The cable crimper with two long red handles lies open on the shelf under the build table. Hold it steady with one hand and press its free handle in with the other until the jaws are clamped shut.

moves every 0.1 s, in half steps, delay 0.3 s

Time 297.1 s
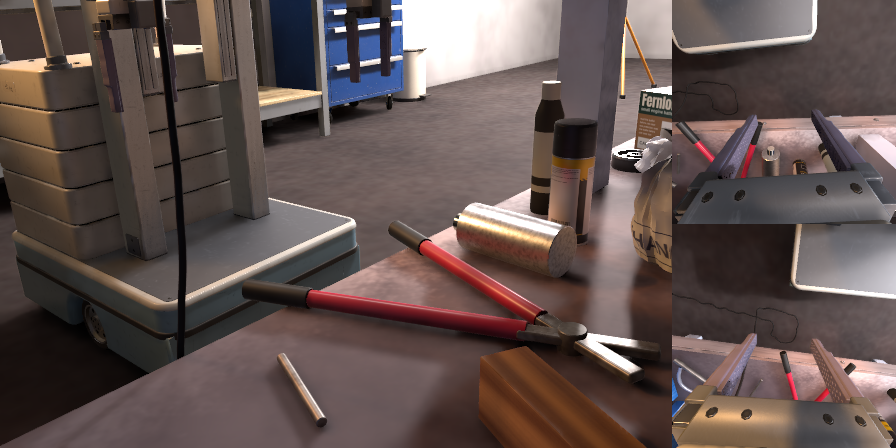C520 R430534477500600500566500575080e436405443 L516537545500600500567500575080e529403526

hold
R500504500 L500504500
R500518500e500518500 L500518500e500518500
R500536500e500536500 L500536500e500536500
R500552500e500554500 L500554500e500554500
R500562500e500564497 L500562500e502564499
R500560500e500562497 L500560500e502562499
R500556500e500558497 L500556500e502556499
R500548500e500548500 L500546500e500548500
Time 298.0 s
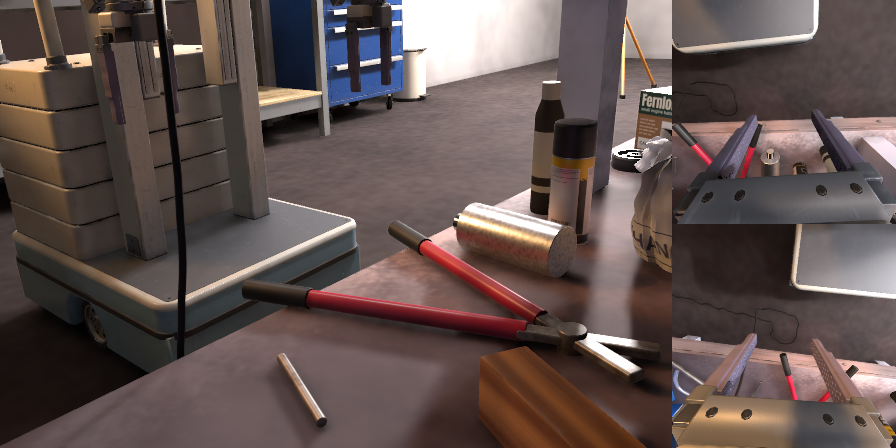C520 R430539477500600500566500575080e436410443 L516542545500600500567500575080e529409526

R500544500e500544500 L500544500e498544501
R500534500e499532506 L500534500e498532504
hold
hold
hold
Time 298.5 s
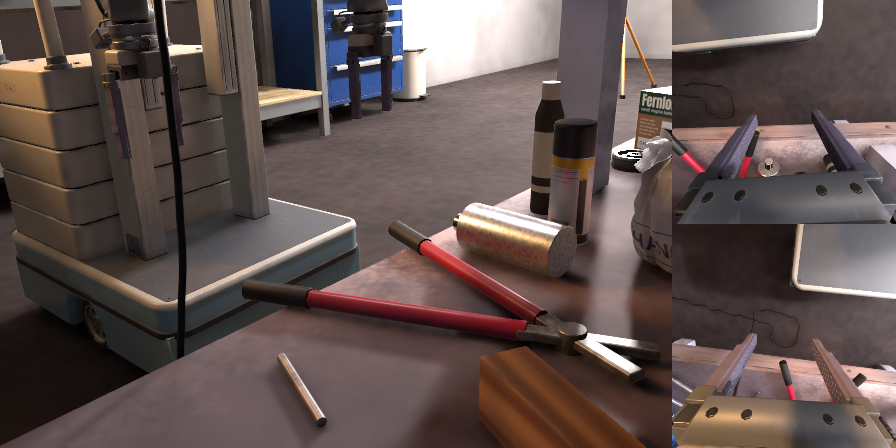C520 R430551477500600500566500575080e436423443 L516554545500600500566500575080e529421526

hold
hold
R503502497500500500476 L500502497500500500476
R517512489497496497500 L502510477495506497500
R537524475495492494500 L505520455491510492500
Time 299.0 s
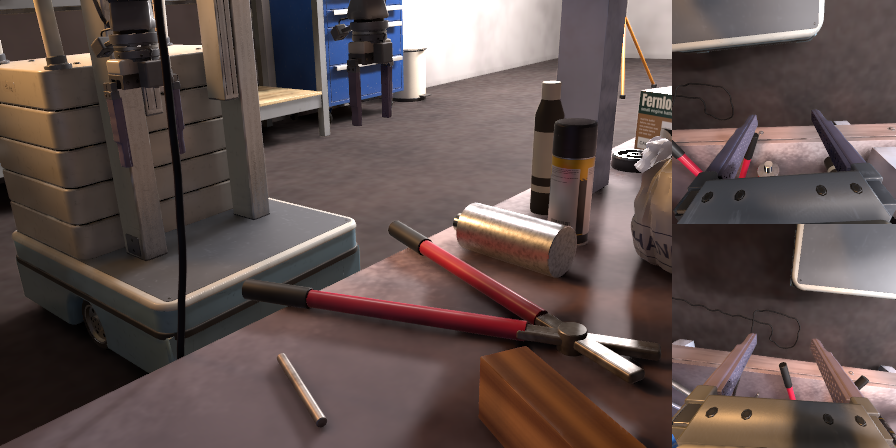C520 R430553477500600500566500575080e436425444 L516557545500600500566500575080e529423526

R560540456493486488500 L509534423486518489500
R578550444490484485500 L515544401480524485500
R589558435489480483500 L519552387477528485500
R592560433489480483500 L521554383476528483500
R592564433491480482500 L524556383475528482500
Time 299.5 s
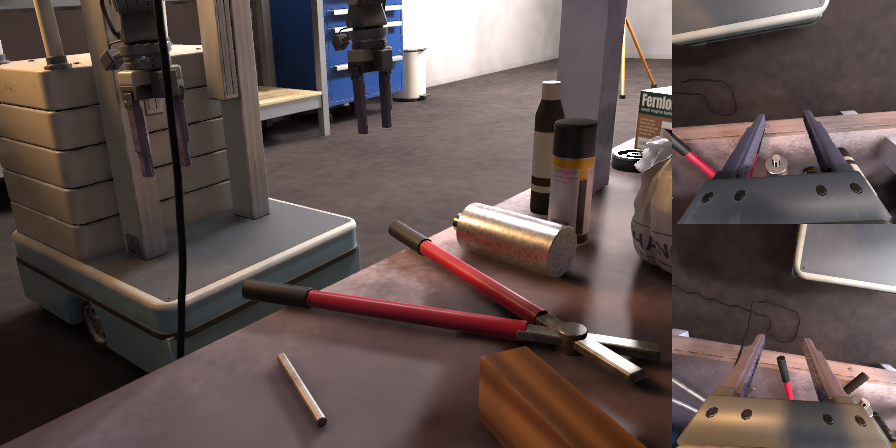C520 R437558472505600497562499578056e440427444 L517561536505600494572501570056e525426523

R588566434489480480500 L525560385473528483500
R583572438488480482500 L525566392473528483500
R577574443489480483500 L525568400476526483500
R562568455490484485500 L521562421480522485500
R543556468493488488500 L516552443484518490500
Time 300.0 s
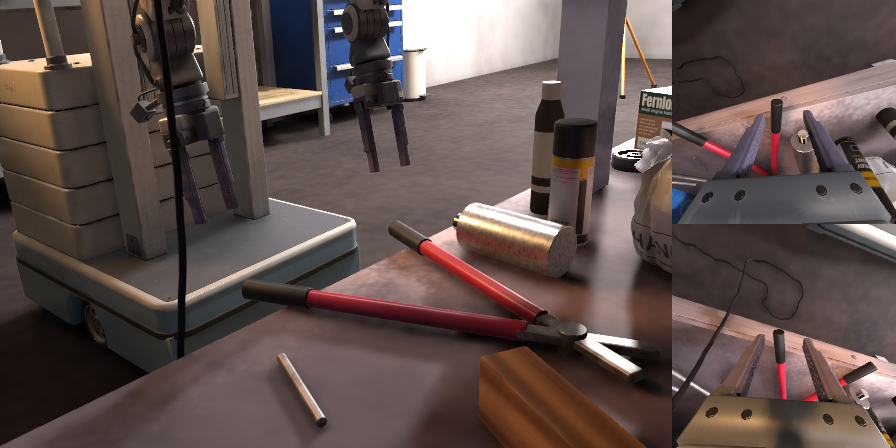C520 R456572458518598491550499587056e451437445 L522573511514595474585502553056e518438517

R523534481 L509532470
R511516491497496497500
hold
hold
hold
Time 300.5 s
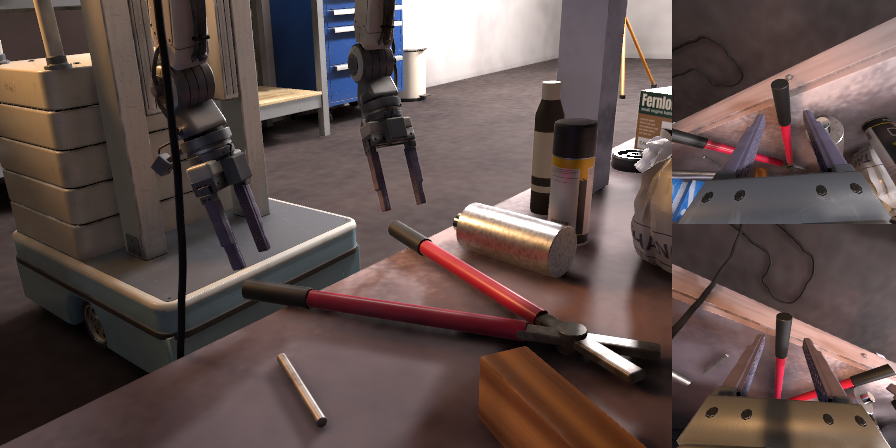C520 R467585449528595488541500591056e454451446 L525585497517590460592500540056e517454516

R503532497 L501532494
R507562497 L503564487
R509578495 L503578485
R507566497 L504566486
R506542498 L504540492499500498500
L502520496
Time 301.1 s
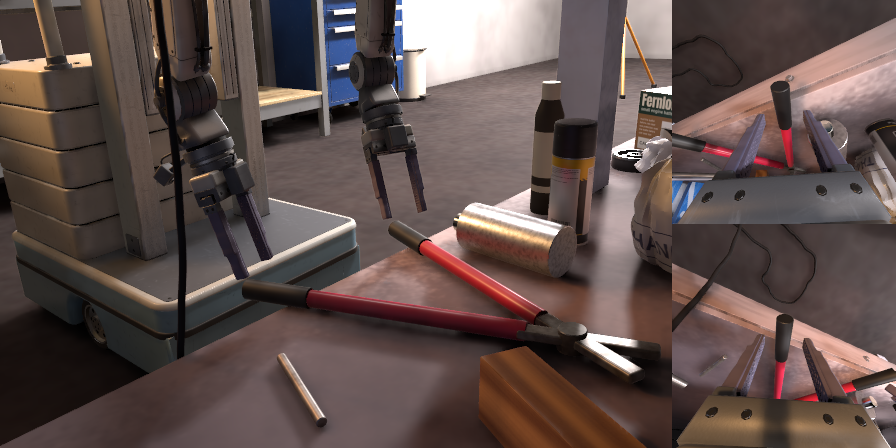C520 R468589449528595488540500592056e454456447 L526589496517590460592500540056e517459517

hold
hold
hold
R500500500500500500460 L500500500500500500460
R500500500500500500460 L500500500500500500460
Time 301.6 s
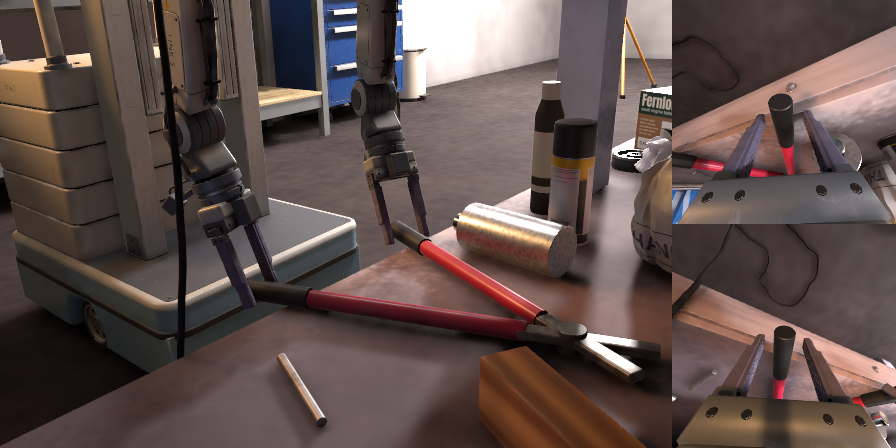C520 R469598448528595488540500592056e455465448 L526598494518590460592500540056e516468518

R500500500500500500460 L500500500500500500460
R500500500500498500471 L497500500500498500471
L484500493500494500500
L463500483500488500500
L440500471500480500500
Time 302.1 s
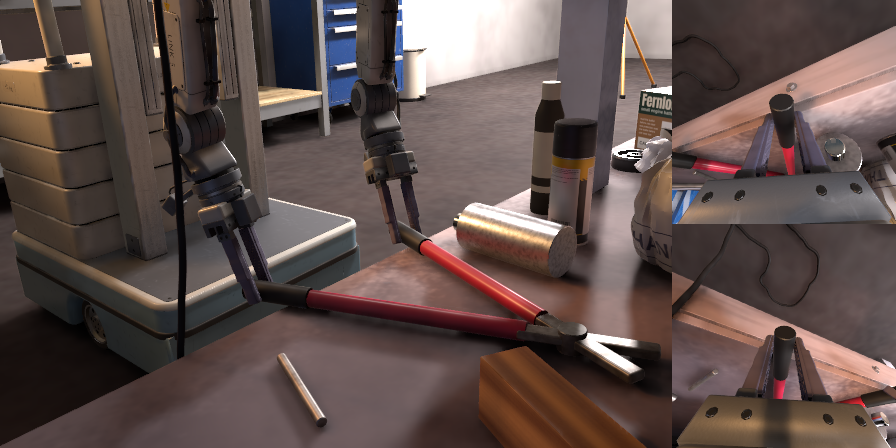C520 R469598448528595488540500592029e455465448 L526598494518590460592500540029e516468518

L427500461500474500500
L420500452500472500500
L419500447500472500500
L421500443498472501500
L426498441498472501500
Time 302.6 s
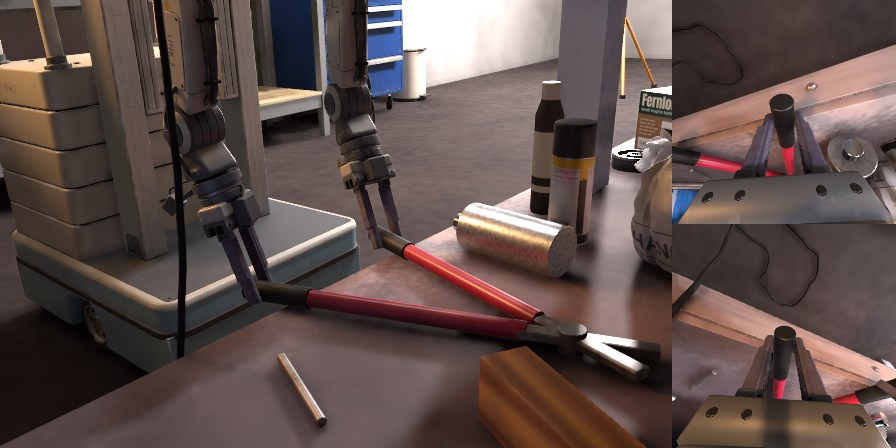C520 R469598448528595488540500592029e455465448 L516598489523590463586499551029e504468514

L433498443498474501500
L443498449498478501500
L458498457498484501500
R500500500500500500500 L470498470498488501500
hold
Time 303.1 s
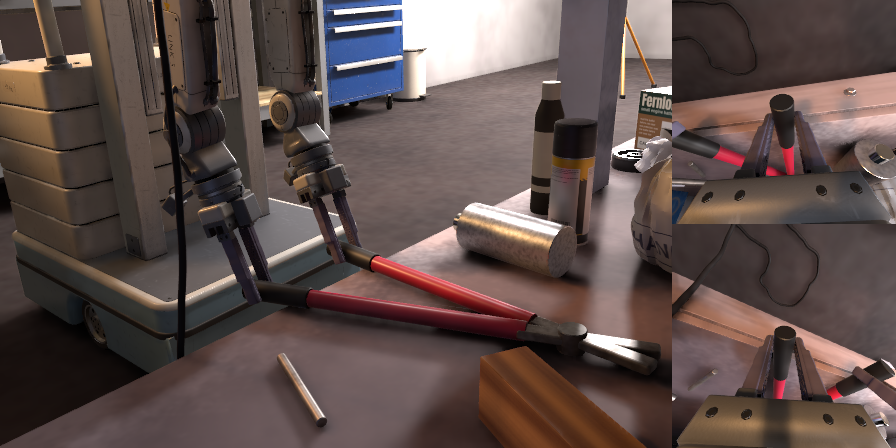C520 R469598448528595488540500592029e455465448 L500598477530590469573499568029e482469511

hold
hold
hold
R501500504500500500527 L497498497498500501527
R501498504 L500496500498502501500
R498482507 L499478506
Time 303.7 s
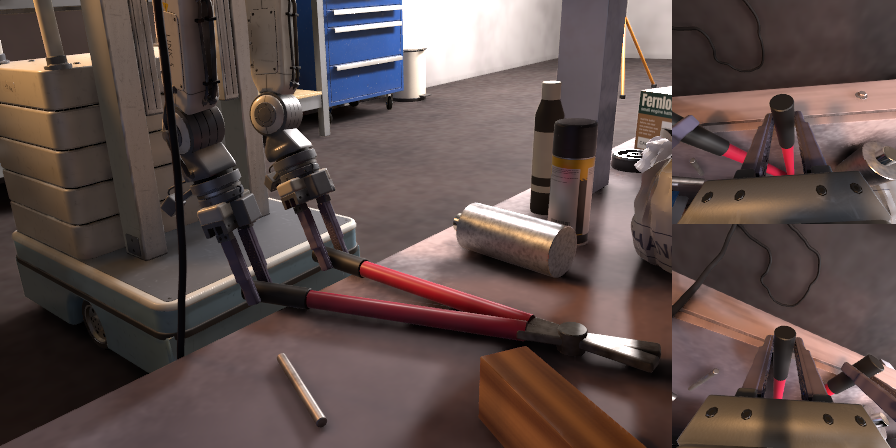C520 R469598448528595488539500592029e454465448 L496598473532590471569499573029e477471512

R495460507 L500456513
R487436513 L496428527
R480422519 L494412541
R471418528 L498414558
R467422535 L500424570
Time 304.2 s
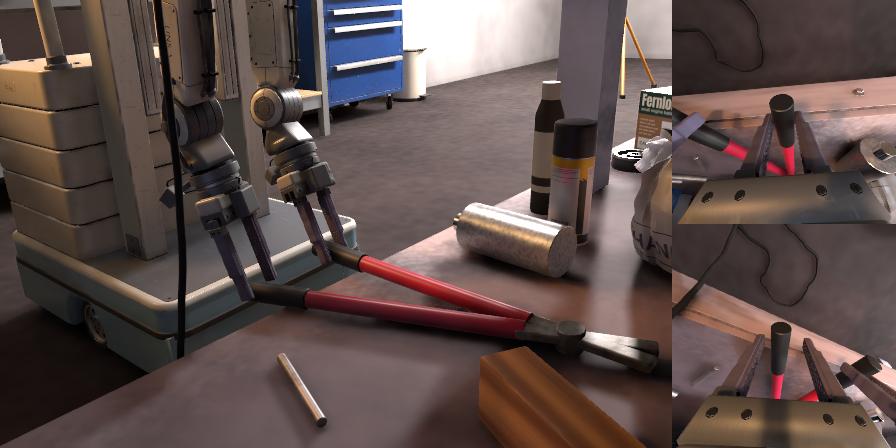C520 R468594449528595488539500592056e455462448 L496594474532590470570499572044e477468511

R467436535 L501442568
R470454530 L500458557
R480474519 L501478536
L501490517
hold
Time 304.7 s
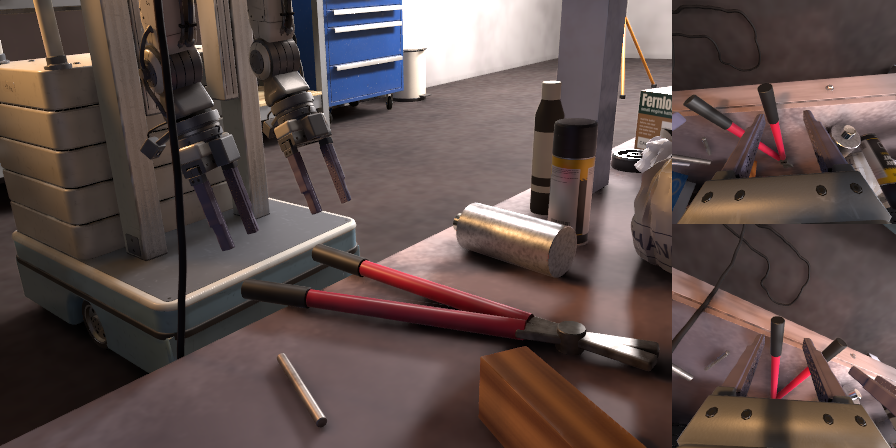C520 R462578456528595488539500592056e452448445 L495578487531590470570500572056e475448509

hold
hold
hold
hold
hold
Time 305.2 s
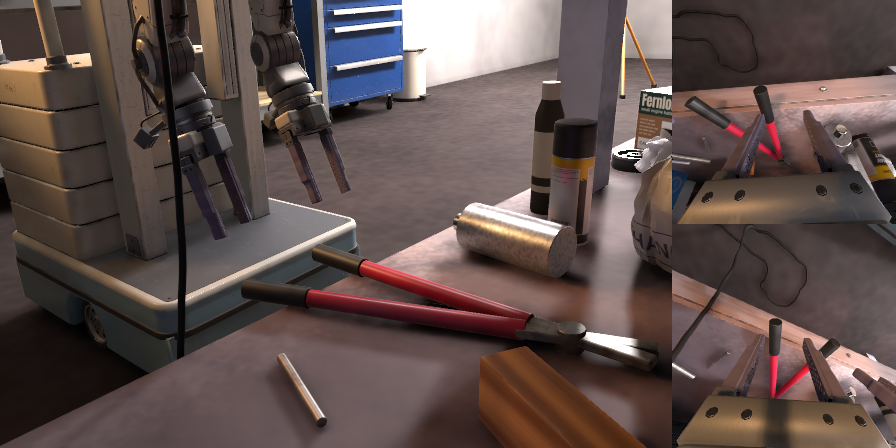C520 R460576457528595488539500592056e450445444 L495576490532590470570500572056e475445509

hold
hold
hold
hold
hold
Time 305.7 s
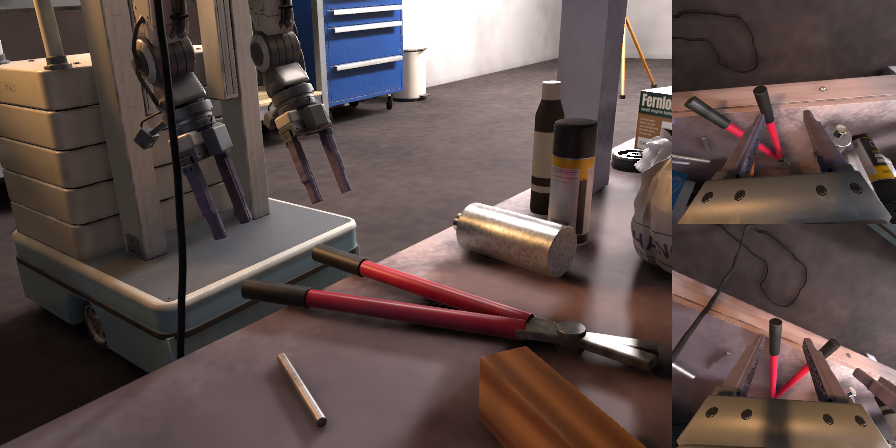C520 R460576457528595488539500592056e450445444 L495576490532590470570500572056e475445509

done
